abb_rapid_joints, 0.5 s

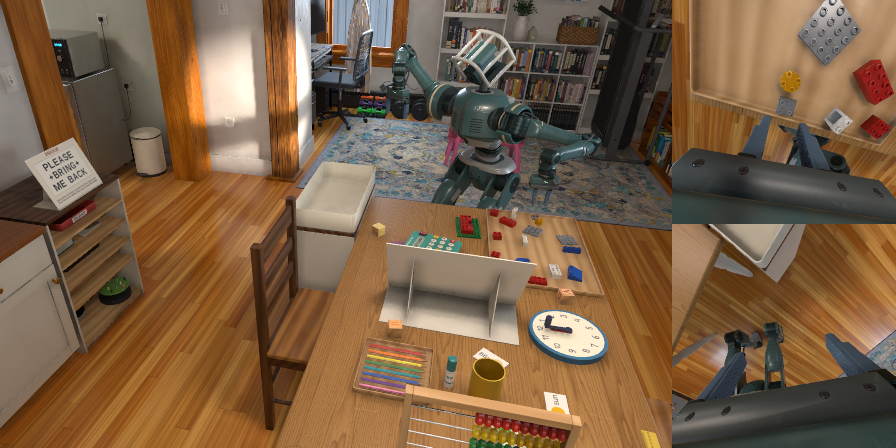R joints -7 129 31 122 -47 85 -136, 321 -266 1054, 0 0 -100, 0 -100 0, 110. L joints 106 134 -109 136 -103 94 47, 158 464 820, -1 0 -100, 68 -73 0, 37. Torso joints 302. Base. Camera 2004 1404 1768, -54 -68 -49, -79 61 1
T_ROB_R: MoveAbsJ [-7.5,129.2,30.9,122.2,-46.8,84.6,-136.3], vmax, fine, tool0;
T_ROB_R: g_MoveTo 110.0;
T_ROB_L: MoveAbsJ [106.4,133.8,-108.7,136.4,-102.5,93.9,47.0], vmax, fine, tool0;
T_ROB_L: g_MoveTo 37.5;
Set_torso [302.1];
Set_base [0.0,0.0,0.0];

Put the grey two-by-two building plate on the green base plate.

T_ROB_L: MoveAbsJ [105.7,132.2,-113.8,135.0,-105.8,89.5,47.6], vmax, fine, tool0;
Set_base [-0.2,-0.1,0.0];
